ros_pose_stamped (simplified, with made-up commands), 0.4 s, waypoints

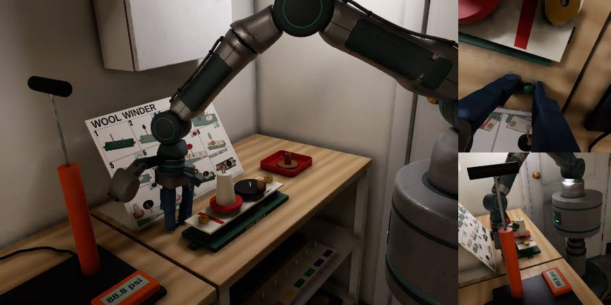R 557 411 13, 0 14 -99, -6 99 14, 32. Base. Camera -129 870 517, 66 -65 -37, -71 -70 -6
pose: {position: {x: 0.5572, y: 0.4113, z: 0.0134}, orientation: {x: -0.029, y: 0.997, z: 0.070, w: 0.002}}
gripper: {position: 0.0323}
base: {forward: 0.0000, left: 0.0000, turn_left: 0.000}

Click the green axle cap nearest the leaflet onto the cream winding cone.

pose: {position: {x: 0.5581, y: 0.4086, z: 0.0136}, orientation: {x: -0.029, y: 0.997, z: 0.070, w: 0.002}}
gripper: {position: 0.0073}
base: {forward: 0.0001, left: 0.0000, turn_left: 0.000}
